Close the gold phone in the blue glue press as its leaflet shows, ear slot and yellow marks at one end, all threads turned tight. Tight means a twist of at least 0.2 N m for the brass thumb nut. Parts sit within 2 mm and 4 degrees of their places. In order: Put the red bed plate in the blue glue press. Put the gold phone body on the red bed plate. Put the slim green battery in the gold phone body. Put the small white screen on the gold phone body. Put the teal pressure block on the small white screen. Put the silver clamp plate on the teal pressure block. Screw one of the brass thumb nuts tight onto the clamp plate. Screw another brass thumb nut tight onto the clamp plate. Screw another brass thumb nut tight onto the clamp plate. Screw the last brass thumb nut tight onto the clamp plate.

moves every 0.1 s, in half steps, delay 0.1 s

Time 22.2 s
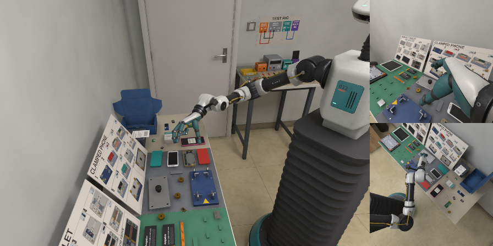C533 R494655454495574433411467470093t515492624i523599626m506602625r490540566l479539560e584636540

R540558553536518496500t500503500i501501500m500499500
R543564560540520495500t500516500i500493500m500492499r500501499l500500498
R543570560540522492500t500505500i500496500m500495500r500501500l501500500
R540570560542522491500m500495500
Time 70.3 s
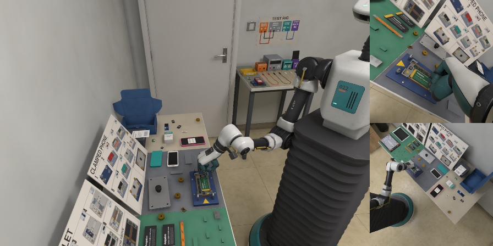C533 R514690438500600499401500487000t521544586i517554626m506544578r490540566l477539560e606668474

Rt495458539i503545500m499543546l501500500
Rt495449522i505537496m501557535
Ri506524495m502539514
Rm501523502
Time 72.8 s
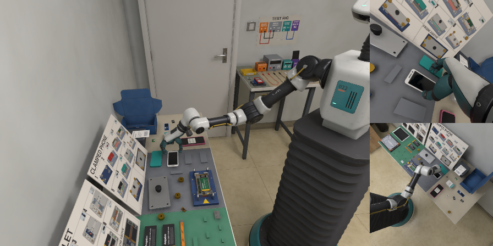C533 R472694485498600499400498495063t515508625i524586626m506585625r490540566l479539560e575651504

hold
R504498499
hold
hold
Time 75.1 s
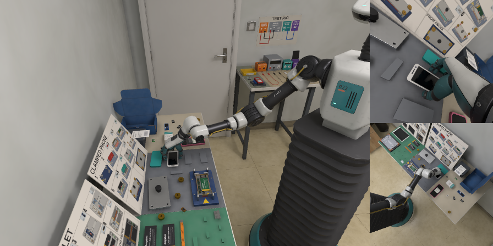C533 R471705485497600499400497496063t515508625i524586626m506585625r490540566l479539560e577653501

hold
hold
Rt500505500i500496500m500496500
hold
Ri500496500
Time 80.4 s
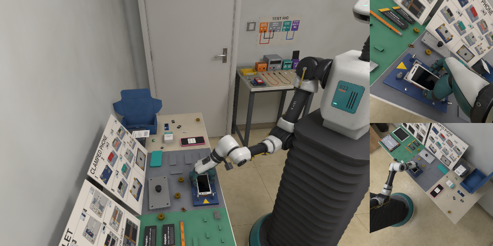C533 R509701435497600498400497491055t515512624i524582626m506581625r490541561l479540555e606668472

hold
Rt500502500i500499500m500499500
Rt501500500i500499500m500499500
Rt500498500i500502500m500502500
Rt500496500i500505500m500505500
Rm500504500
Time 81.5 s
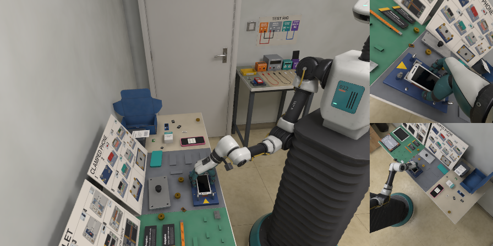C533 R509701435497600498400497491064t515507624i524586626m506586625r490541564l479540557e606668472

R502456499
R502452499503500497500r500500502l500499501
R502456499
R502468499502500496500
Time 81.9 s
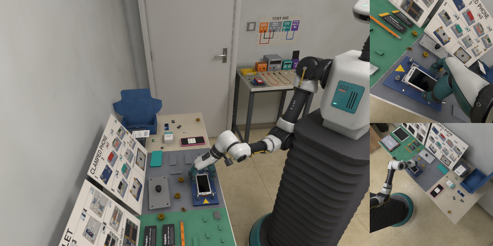C533 R509693435499600500400499491064t515507624i524586626m506586625r490541566l478539559e603667470

R502482499
hold
hold
R503496500
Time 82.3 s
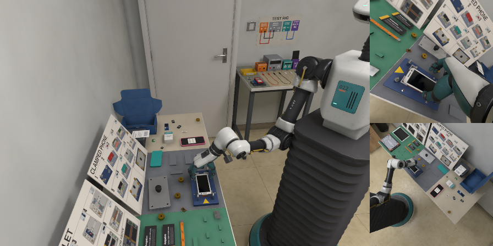C533 R509691435500600500400500491064t515507624i524586626m506586625r490541566l478539559e602666470

hold
R503492500
R501468502500500503500
R499442508500502506500
R489430530497504518500
R478442558496504529500
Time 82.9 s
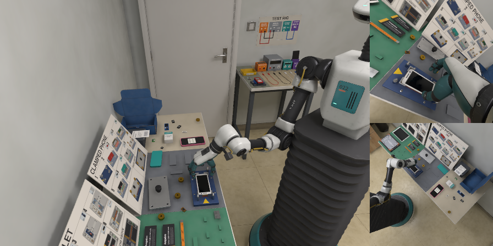C533 R508686436499600500400499492064t515507624i524586626m506586625r490541566l478539559e601666470

R468464582492506541500
R464484596492508546500
R462496600493508551500
R462498598494508552500
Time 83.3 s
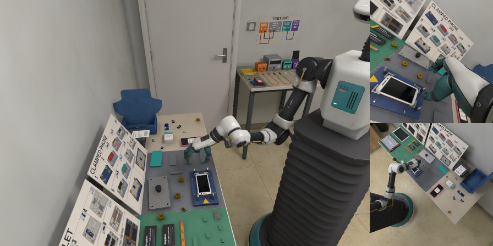C533 R501678453471596496404471497064t515507624i524586626m506586625r490541566l478539559e605669493

R463498592496508551500
R463498586496506548500
R468500574496504542500
R474502562497504534500
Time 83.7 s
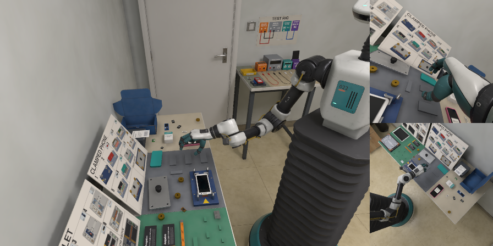C533 R493677469444583496417444502064t515507624i524586626m506586625r490541566l478539559e608666511

R482502541499504524500
R489500525500502516500
R495498510
R498498504
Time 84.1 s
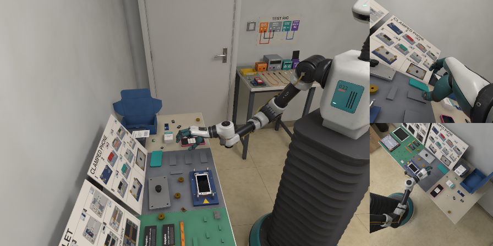C533 R488678479430571496429430504064t515507624i524586626m506586625r490541566l478539559e607662522

R500496500
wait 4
R500496497
hold
hold
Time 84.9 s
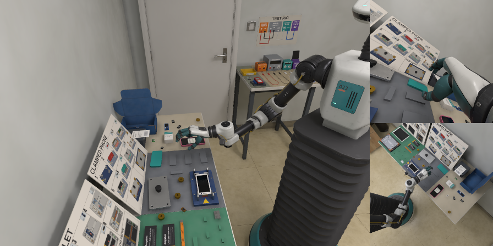C533 R488677479430571496429430504064t515507624i524586626m506586625r490541566l478539559e606661523

hold
B501499505
B505497519
R500498497 B510494537
R496500495500500500500 B514492549
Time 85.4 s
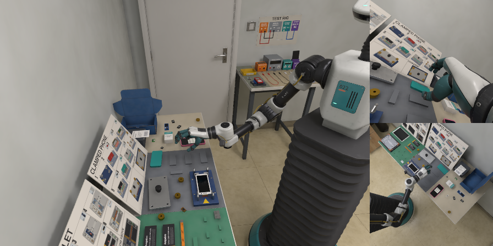C533 R486677473429571493429429502064t515507624i524586626m506586625r490541566l478539559e604661521

B514492551
B511494542
B507496525
hold
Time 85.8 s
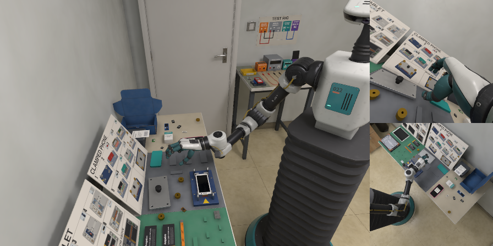C533 R477678448431571484429430492064t515507624i524586626m506586625r490541566l478539559e587662512

hold
hold
hold
hold
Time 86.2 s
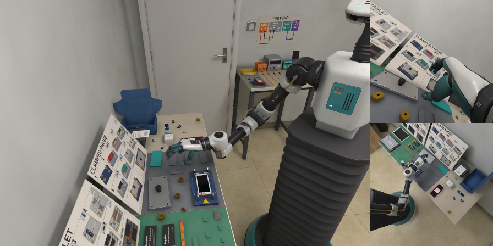C533 R478677449431571484430429492064t515507624i524586626m506586625r490541566l478539559e587661512

hold
hold
hold
hold
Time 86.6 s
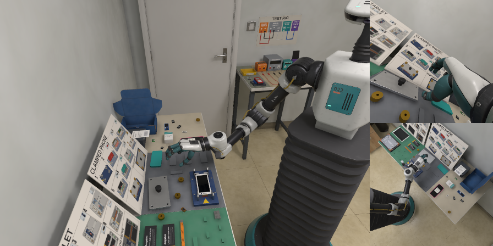C533 R478677448431571484429430492064t515507624i524586626m506586625r490541566l478539559e587661512

R487502516502502490500
R470510536504504481500
R454516557507506468500
R446520569509506461500
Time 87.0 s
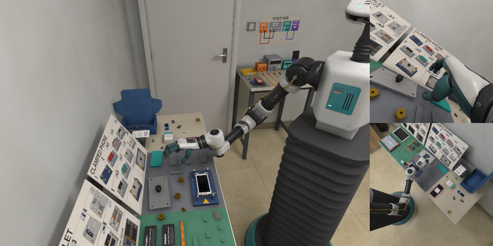C533 R474679453437576486424436492064t515507624i524586626m506586625r490541566l478539559e585660513

R440522574509506455500
R440522574509506455500
R440524574509508455500
R440524574508508457500
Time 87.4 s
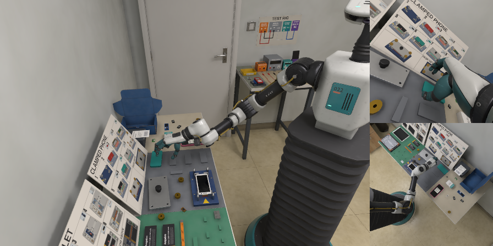C533 R463685468461592493408461493064t515507624i524586626m506586625r490541566l478539559e574652517

R440524572506508458500
R445520568506506461500
R456518556506506466500
R468516543505504475500
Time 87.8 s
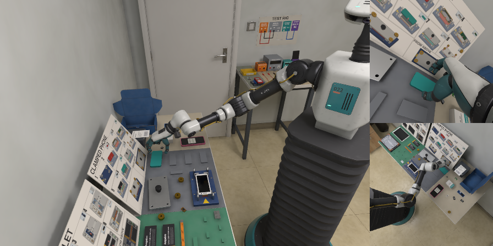C533 R453691482488599498401488496064t515507624i524586626m506586625r490541566l478539559e561645511

R484518524504502486500
R495516510
R501508502502500499500
R503500500
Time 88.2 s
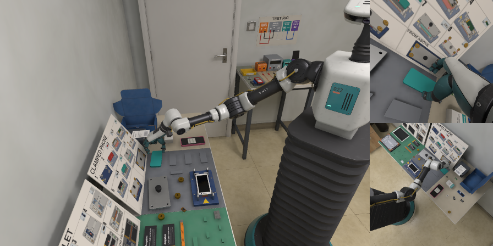C533 R449695487498600500400498497064t515507624i524586626m506586625r490541566l478539559e555642503

hold
hold
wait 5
R504494499
hold
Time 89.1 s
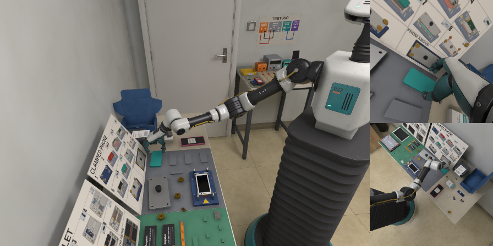C533 R449695487498600500400498497064t515507624i524586626m506586625r490541566l478539559e555642503

R504494502
hold
hold
hold
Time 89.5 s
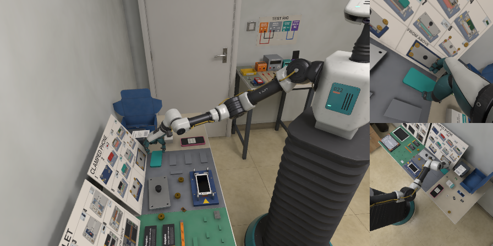C533 R449695487498600500400498497064t515507624i524586626m506586625r490541566l478539559e555642503

R502512499500502500500
R502526499
R503538497
R503536500
R504530499
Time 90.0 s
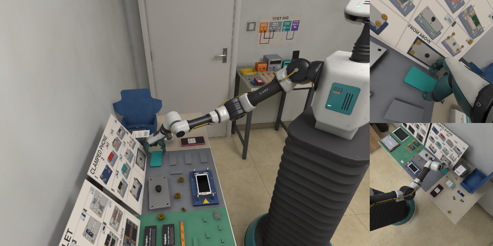C533 R449699487498600500400498498064t515507624i524586626m506586625r490541566l478539559e554643500

R503520500
R504512499
R504508499
hold
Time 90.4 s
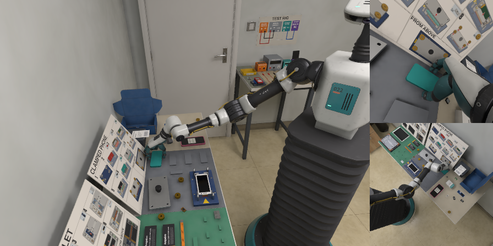C533 R449705487498600500400498498064t515507624i524586626m506586625r490541566l478539559e554643496

R503498500
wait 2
R504496499
Rt500507500i500497499m500495500
hold
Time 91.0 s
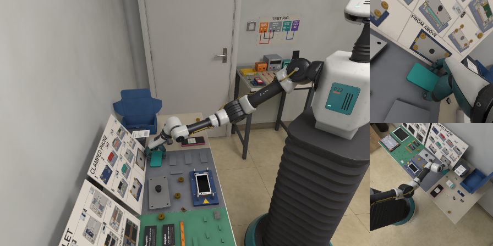C533 R449706487498600500400498498062t515508624i524585626m506585625r490541566l478539559e554643496

Ri500495500m500495501
Ri500499500m500499500
Rt500507500i500497500m500498499r500500498l501500499
Rt500509500i500497500m500497499r500500497l501500497
hold
Rt500509500i500495500m500495500r500500497l501500497
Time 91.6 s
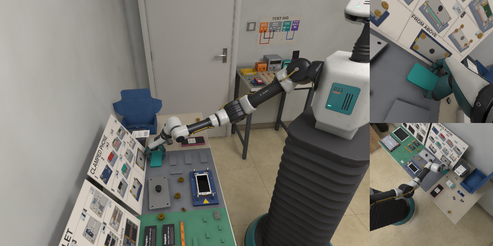C533 R449706487498600500400498498055t515513624i524582625m506582625r490541564l479539557e554643496

Rr500500497
Rt500509499l500500498
Rr499500497l500500498
R503492500
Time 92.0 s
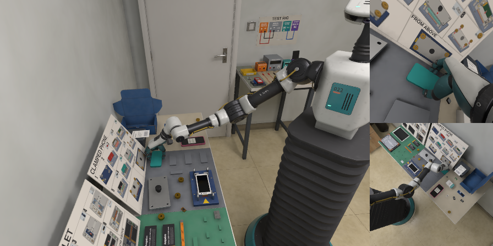C533 R449706487498600500400498498054t515513624i524582625m506582625r490540560l479539554e554643496

R504470499r500501497l500501498
R506444498
R518422487
R536418472r500501498l500501499
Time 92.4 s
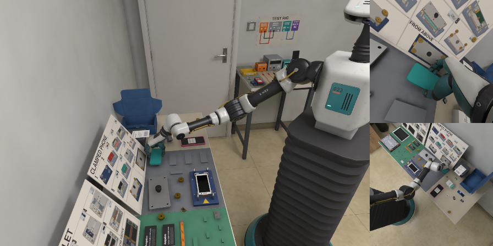C533 R450698487498600500400498498054t515513624i524582625m506582626r490541558l479540552e555643502

R560436450500498500500
R578464434
R589486425499498498500
R593492421499498498500
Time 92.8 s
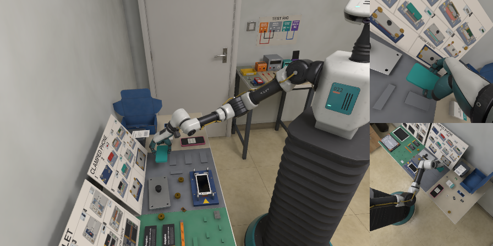C533 R461690477497600500400497497054t515513624i524582625m506582626r490542556l478541551e560645510

R593496421
R593496418500498497500
R592496420500496497500
R592496420
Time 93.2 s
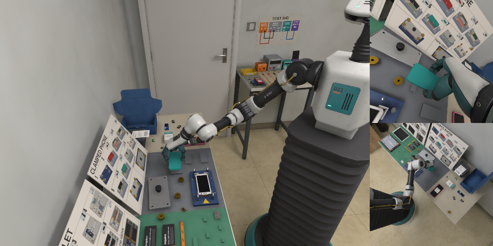C533 R478689462498600500400498496054t515513624i524582625m506582626r490542556l478541551e569652510

R590496421
R590496421500498497500
R587494424
R581496429500498497500
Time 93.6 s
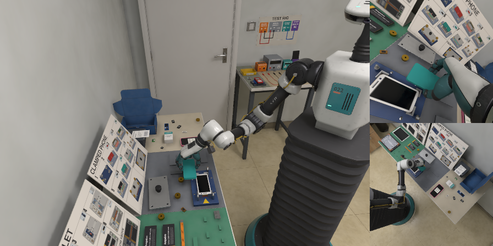C533 R498689445499600500400499494054t515513624i524582625m506582626r490542556l478541551e583665495

R567496440t502509499i499495500r499501499l500501500
R554498452499498498500
R534504472
R520510486
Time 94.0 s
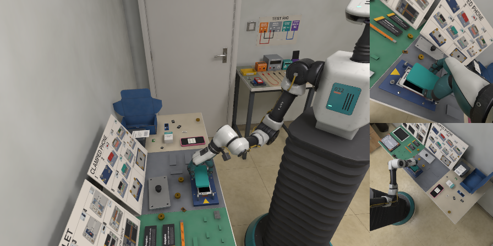C533 R509689436499600500400499493054t517513624i524582626m506582626r490543556l478542551e593669483

hold
R503502497
Rt499509500
hold
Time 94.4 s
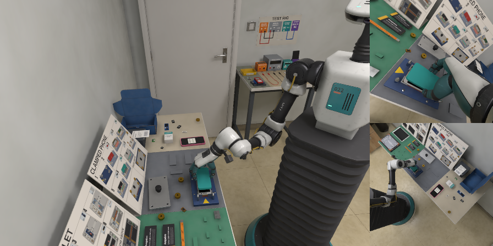C533 R509691435500600500400500493054t516513624i524582626m506582626r490543556l478542551e594670483

hold
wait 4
R500498500
hold
hold
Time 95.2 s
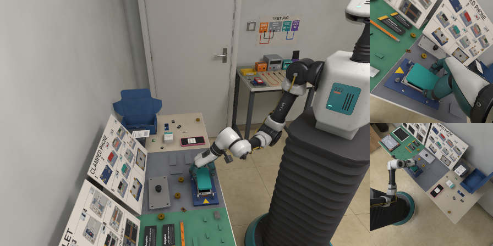C533 R509691435500600500400500493054t516513625i523582626m506582626r490543556l478542551e594670483

R502496499
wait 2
R502506499503498500500
R502516499
R502524499
R503526500501500502500
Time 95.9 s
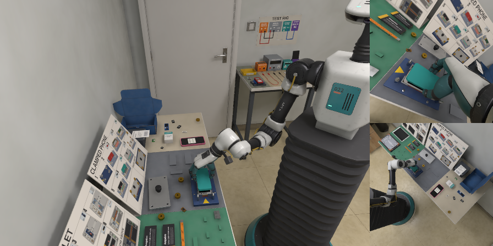C533 R509692435500600501400500492054t516513625i523582626m506582626r490543556l478542551e594670482

R503522500
R503518500
R502512499
R502508499
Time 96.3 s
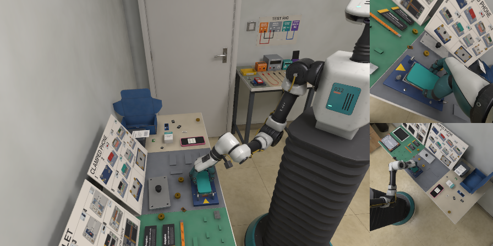C533 R509697435499600501400499492054t516513625i523582626m506582626r490543556l478542551e596670483

R502504499
hold
hold
Rt500505500i500498500m500498500
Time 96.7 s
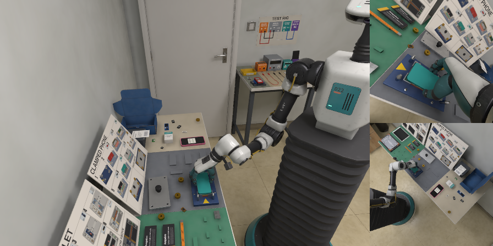C533 R509699435499600501400499492056t515511625i524582626m506582626r490543556l478542551e597670483

Rt500499500i500499500m500499500
Rt500498500i500502500m500502500
Rt500496500i500504500m500504500
Rt500495500i500506500m500506500r500499502l500499501
Ri500504500m500504500r501497503l501498505
Rr500498506l500499503
Rr500499504l501499505
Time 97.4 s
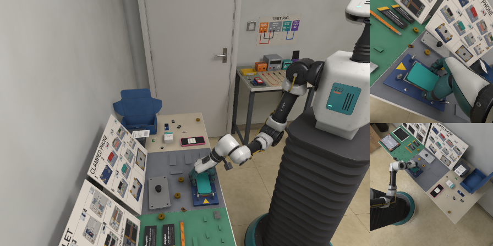C533 R509699435499600501400499492066t515506625i524587626m506588626r490541558l478540554e597670483

R502484499l501499504
R502464499499500498500r500500502
R502452499r500500502l500500502
R502458499r500500502
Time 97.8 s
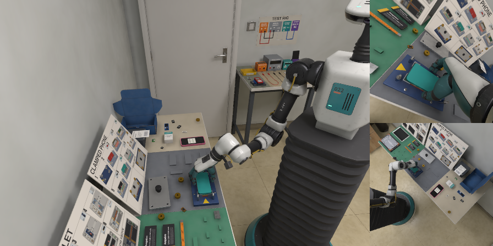C533 R509695435500600501400500492067t515506625i524588626m506588626r490540563l479539558e595670483

R502474499r500500502l500500501
R502484499r500500502
R502494499r500500502
hold
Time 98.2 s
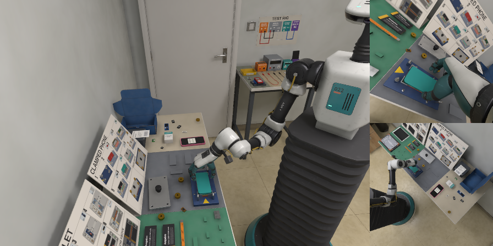C533 R509691435500600501400500492067t515506625i524588626m506588626r490540565l478539559e594670482

hold
R490484498t500510500i500489500m500488500
R478472495
R447476493500498500500t500509500i500491500m500494500
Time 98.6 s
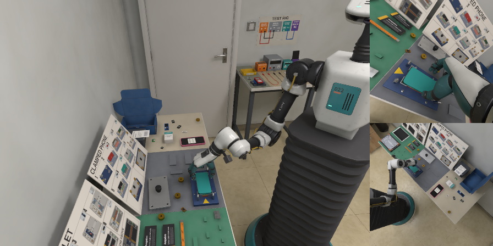C533 R508689435500600501400500492055t515511625i524581626m506581626r490540566l478539559e593670482

R420490489500496500500t500502500m500497500
R399500486500494500500t500502500
R391502485500494500500t500501499i500498499m500498499
R388502485498494501500t500507499i500496499m500496499r500500498l501500498
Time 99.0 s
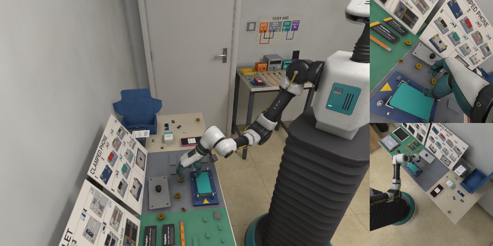C533 R489688433501600501401501489044t515517625i524575625m506576625r490540566l478539559e577663478

R388500485498494501500t500501500i500501500m501500500r500501500l501500500
R393500485i500502500m500501500r500500501
R405500486500496503500r500500501
R420502489500496503500
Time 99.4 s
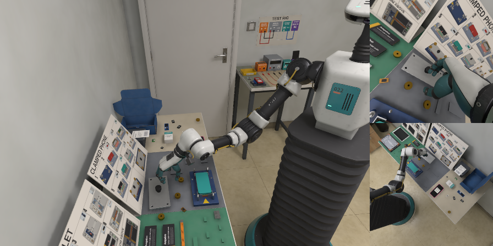C533 R468689430501600500401501486042t515518625i524575625m506575625r490540566l479539559e563652469

R437502490500496503500
R464508494
R486512496
R500510500
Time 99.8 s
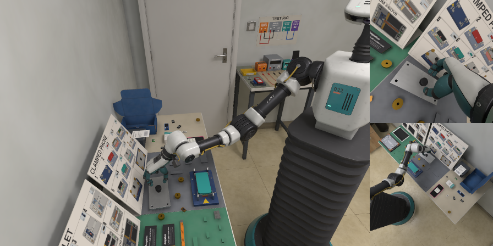C533 R458691429501600500401501484043t515518625i524576625m506575625r490540566l479539559e557646464

R503500500
hold
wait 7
R506494500
hold
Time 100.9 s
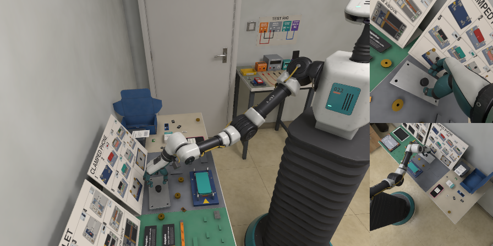C533 R458692429500600500401500484043t515518625i524576625m506575625r490540566l479539559e557646464

hold
hold
R501514502
R500528500
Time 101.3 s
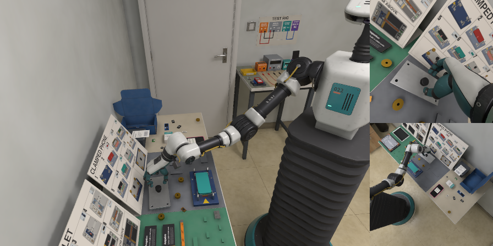C533 R458692429500600500401500484043t515518625i524576625m506575625r490540566l479539559e557646464

R503534500
R502524499
R503518500
R504512499
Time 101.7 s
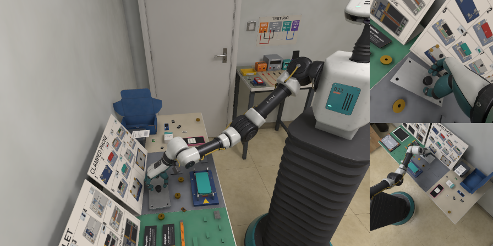C533 R458699429500600500401500484043t515518625i524576625m506575625r490540566l479539559e557646462

hold
hold
hold
Rt500507499i500495500m500495500
Rt500513499i500489500m500489500
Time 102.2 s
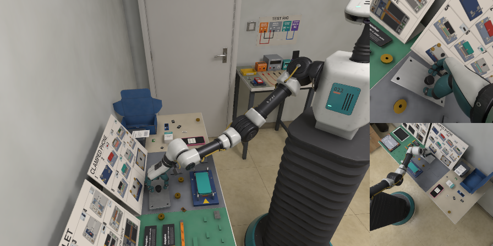C533 R458700429500600500401500484040t515520625i524574625m506574625r490540566l479539559e557646462

Rt500512500i500489500m500488500
Rt500501500i500501500m501500500
Rt500506498i500499499m500499498r500500499l500500499
Rt501514495i499495498m500495497r500500497l500500497
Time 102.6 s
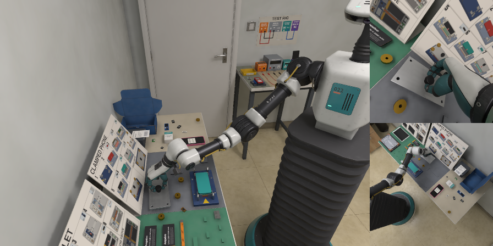C533 R458700429500600500401500484025t515528624i524568625m506567625r490540566l479539559e557646462

Rt502519494i499491498m499491497
Rr500500497l501500497
Ri499492498m500492498r500500497
Rt501517495i499491498m500491498r500500497l500500498
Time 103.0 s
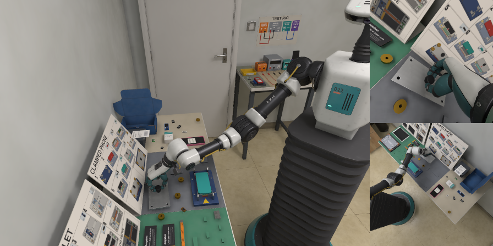C533 R458700429500600500401500484020t515531623i524566625m506565624r490540562l479540556e557646462

Rm500491497r500500497l500500498
R503496500t501518494r500500497l500500498
R503480500
R504454502r500501498l500501498
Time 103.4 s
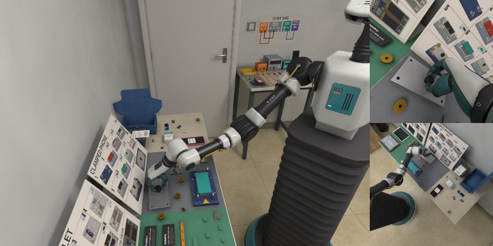C533 R458699429500600500401500484020t515530623i524565625m506565625r490540559l479540553e557646462

R517426501
R544412505
R576426509500502500500r499501499l500501499
R604454514500504500500
